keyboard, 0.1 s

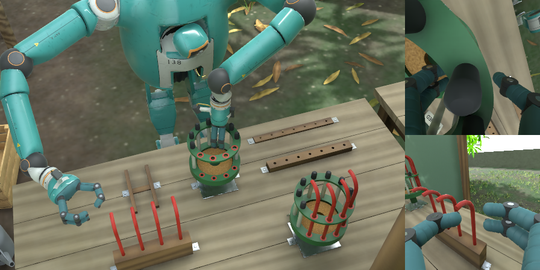R -320 1043 642, 79 9 -61, -61 0 -79, 26, tips 0 -22 130, 12 21 130, -12 21 130. L 17 1125 959, 0 100 0, 21 0 98, 56, tips 0 37 146, 12 -36 146, -12 -36 147. Base. Camera 1273, -3 76 65, 100 4 0

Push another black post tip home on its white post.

R> x1 L> f7 e2
